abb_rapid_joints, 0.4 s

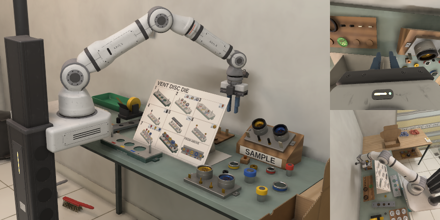R joints 33 52 70 0 58 -45, 621 -364 168, -1 1 -100, 20 -98 -1, 24. Torso joints 572. Base. Camera -839 -1476 740, 65 69 -30, 73 -68 2
MoveAbsJ [32.9,52.1,70.4,0.0,58.1,-44.6], vmax, fine, tool0;
g_MoveTo 23.7;
Set_torso [572.4];
Set_base [0.0,0.0,0.0];

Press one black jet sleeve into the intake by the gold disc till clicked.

MoveAbsJ [24.9,52.2,77.6,0.1,50.4,-33.9], vmax, fine, tool0;
Set_base [0.1,0.0,0.0];
